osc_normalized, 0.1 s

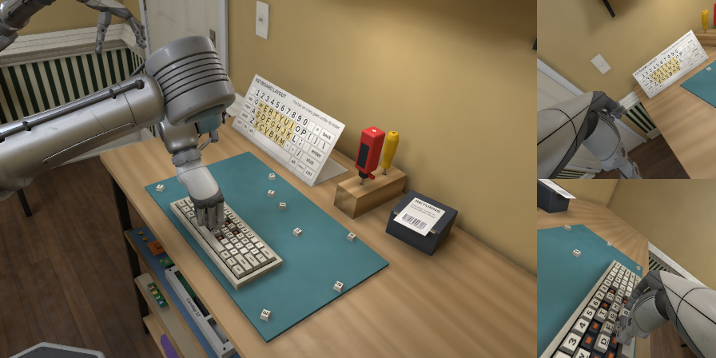R 532 -217 43, -1 -6 -100, -7 -100 6, 3, tips 17 36 122, 18 65 124, 7 47 79, -11 44 69. L 567 322 294, 0 0 -100, -100 0 0, 104, tips 9 10 133, 25 -112 135, 7 -113 135, -11 -113 131. Base. Camera 195 -836 675, 51 63 -58, 80 -60 5

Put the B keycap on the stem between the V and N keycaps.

[-0.003, 0.004, -0.005, 0.008, -0.005, 0.007, 0.97, 0.000, 0.000, 0.000, 0.000, 0.000, 0.000, 0.000, 0.000, 0.000, 0.000, 0.000, 0.000, -0.001, 0.002, 0.000, 0.000, 0.000, 0.000, -1.00, 0.000, 0.000, 0.000, 0.000, 0.000, 0.000, 0.000, 0.000, 0.000, 0.000, 0.000, 0.000, 0.000, 0.000, 0.000]
